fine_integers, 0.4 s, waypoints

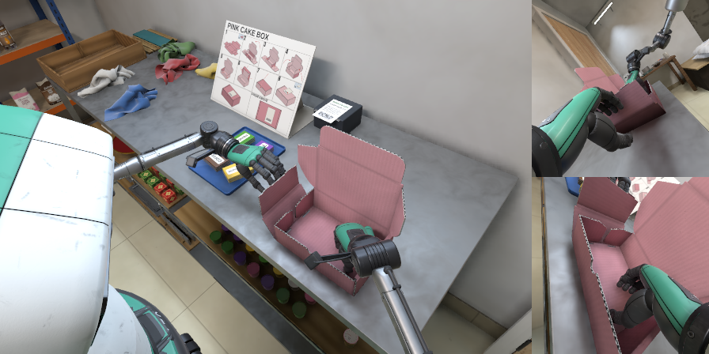R 506 -46 819, 5 6 -100, 67 74 7, 47, tips 15 16 124, 21 78 125, 4 78 125, -12 78 121, -28 80 109. L 512 201 882, 8 -67 -74, -9 74 -67, 52, tips 14 -13 124, 21 -80 126, 4 -80 125, -12 -81 121, -28 -83 109. Base. Camera 136 -258 1510, 45 55 -71, 70 -70 -10
50608,-4566,81946,11276,29023,1093,4719,1523,1568,12395,2119,7778,12535,415,7795,12511,-1242,7827,12141,-2762,8014,10947,51208,20101,88215,-1738,28923,-11113,5222,1445,-1295,12427,2090,-8027,12551,401,-8006,12494,-1240,-8096,12148,-2788,-8319,10934,0,0,0

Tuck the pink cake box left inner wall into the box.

50467,-4662,80443,11302,29012,1328,4545,1905,1755,12518,2117,7780,12607,416,7802,12509,-1243,7814,12138,-2715,8074,10962,51517,13030,89427,-2038,28803,-11051,5202,1452,-1287,12427,2100,-8041,12542,403,-8027,12498,-1242,-8081,12146,-2788,-8324,10932,-9,-4,-8
